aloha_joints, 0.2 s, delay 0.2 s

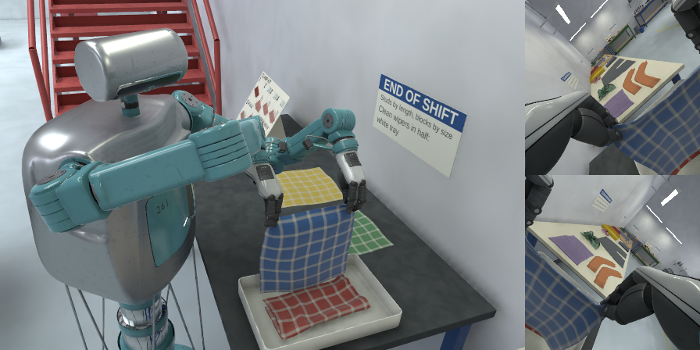R joints 118 -12 -102 96 93 -114 157, 384 16 263, 8 -12 -99, 56 -82 15, 0, tips 17 38 125, 21 50 125, 4 46 125. L joints 58 23 -22 94 62 -90 -17, 556 135 263, 8 -12 -99, -56 81 -15, 0, tips 14 -41 125, 20 -52 126, 3 -47 125. Torso joints 337. Base. Camera 567 -758 834, -23 84 -49, 96 27 2
[1.016, 0.394, -0.387, 1.646, 1.082, -1.577, -0.304, 0.00, 0.014, -0.041, 0.125, 0.020, -0.052, 0.126, 0.003, -0.047, 0.125, 2.054, -0.207, -1.787, 1.677, 1.630, -1.991, 2.737, 0.00, 0.017, 0.038, 0.125, 0.021, 0.050, 0.125, 0.004, 0.046, 0.125, 0.337, 0.000, 0.000, 0.000]

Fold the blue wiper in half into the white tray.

[1.040, 0.332, -0.449, 1.544, 1.026, -1.539, -0.324, 0.00, 0.016, -0.060, 0.118, 0.020, -0.038, 0.120, 0.004, -0.041, 0.122, 1.963, -0.108, -1.788, 1.735, 1.528, -1.986, 2.723, 0.00, 0.017, 0.056, 0.118, 0.020, 0.037, 0.121, 0.004, 0.041, 0.122, 0.339, 0.000, 0.000, 0.000]
